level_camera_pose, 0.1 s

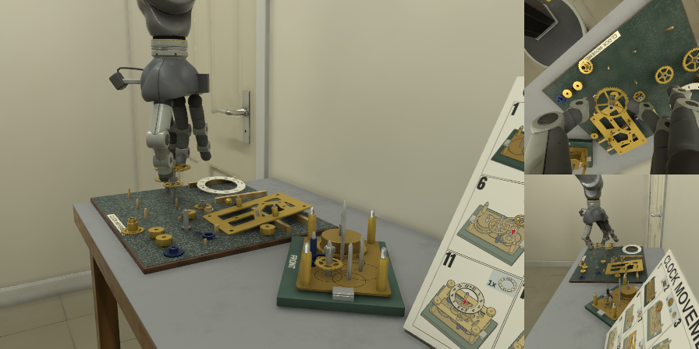R -153 151 750, -1 100 0, 14 0 99, 51, tips 0 -39 176, 30 101 174, 0 35 178, -30 103 173. Base. Camera 267, 0 22 97, 100 -1 0
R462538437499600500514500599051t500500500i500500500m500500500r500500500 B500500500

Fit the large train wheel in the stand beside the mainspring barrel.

R468537432499600500530500595036t500506498m500490498r500506496
